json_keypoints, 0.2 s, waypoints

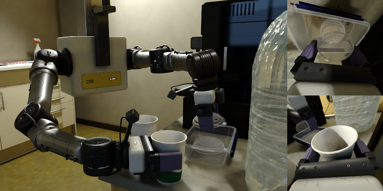R 753 -161 832, 48 88 -1, 88 -48 -1, 91. L 706 39 861, 2 21 -98, -50 85 17, 92. Base. Camera 1168 -543 1086, -79 58 -20, 59 81 -2
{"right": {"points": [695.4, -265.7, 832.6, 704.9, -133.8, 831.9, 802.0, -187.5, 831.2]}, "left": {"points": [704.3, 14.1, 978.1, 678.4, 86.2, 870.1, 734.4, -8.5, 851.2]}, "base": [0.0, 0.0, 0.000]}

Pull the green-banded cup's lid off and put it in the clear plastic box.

{"right": {"points": [695.7, -269.0, 841.6, 706.5, -137.8, 840.7, 801.0, -190.1, 839.9]}, "left": {"points": [705.1, 15.9, 953.7, 681.9, 83.8, 844.9, 733.2, -2.7, 827.8]}}
